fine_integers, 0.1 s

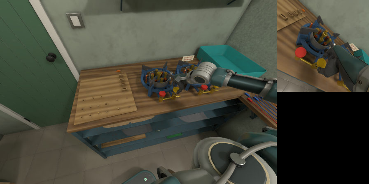R 401 -454 118, -1 0 -100, 97 -25 -1, 20, tips 15 23 124, 15 70 126, 6 46 62, -10 43 55, -22 42 51. Base. Head -28 48. Camera 121 -43 582, 59 -31 -75, -47 -88 0
40101,-45357,11780,-24822,-19207,67,1956,1523,2329,12416,1545,7006,12560,644,4563,6216,-1039,4344,5530,-2188,4178,5077,0,0,0,-4879,8383

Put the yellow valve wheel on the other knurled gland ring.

40041,-45303,11319,-24829,-19210,69,454,1634,3722,12102,1731,5450,12162,646,4565,6207,-1017,4340,5530,-2112,4095,5164,-2,0,-4,-4876,8383
